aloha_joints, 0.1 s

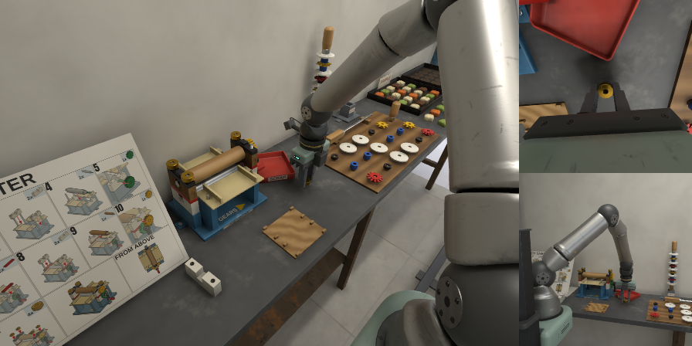R joints 52 47 26 103 -32 37 -7, 478 -277 30, 0 0 -100, 0 -100 0, 25. Torso joints 513. Base. Camera 111 284 569, 55 -56 -62, -70 -72 2
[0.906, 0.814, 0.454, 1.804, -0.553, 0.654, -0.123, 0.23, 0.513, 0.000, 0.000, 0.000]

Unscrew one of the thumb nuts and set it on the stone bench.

[0.895, 0.834, 0.439, 1.802, -0.564, 0.632, -0.115, 0.00, 0.513, 0.000, 0.000, 0.000]
